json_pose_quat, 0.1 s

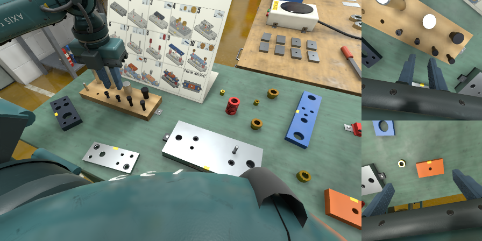R 346 -261 181, 1 0 -100, 0 -100 0, 110. L 352 351 111, 1 0 -100, 26 -96 0, 24. Base. Head 24 52. Camera 98 31 410, 56 25 -79, 41 -91 0
{"right": {"position": [0.346, -0.261, 0.181], "rotation": [0.001, 1.000, 0.000, 0.003], "gripper": 0.110}, "left": {"position": [0.352, 0.351, 0.111], "rotation": [0.001, -0.991, -0.133, -0.005], "gripper": 0.024}, "base": [0.000, 0.000, 0.000], "head": [0.420, 0.909]}

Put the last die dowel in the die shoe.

{"left": {"position": [0.356, 0.403, 0.109], "rotation": [0.001, -0.992, -0.129, -0.005]}}
